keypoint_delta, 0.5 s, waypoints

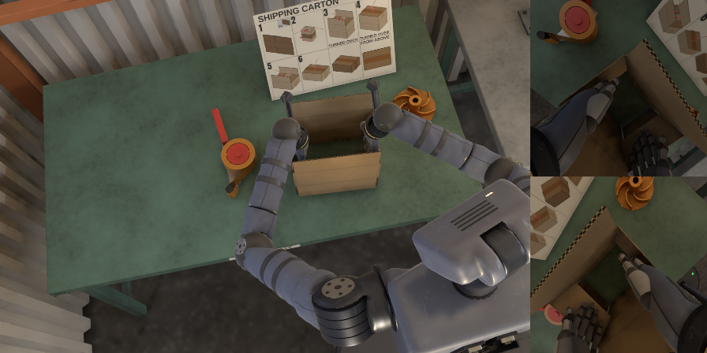R 39 1472 695, -83 56 -4, 53 81 24, 29, tips 56 104 74, 27 144 97, 4 152 104, -17 143 100, -40 123 85. L -7 1472 698, 81 55 17, 57 -81 -10, 28, tips 56 -104 75, 27 -143 97, 4 -149 107, -17 -144 99, -40 -123 85. Base. Camera 1674, -11 92 37, 99 12 0

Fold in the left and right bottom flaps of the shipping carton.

R507505501500502500508508503t500500500i500499501m501502497r499504494l500500500 L492505499501501502494507502i500500500m500494493r499498497l500500500 B500500500
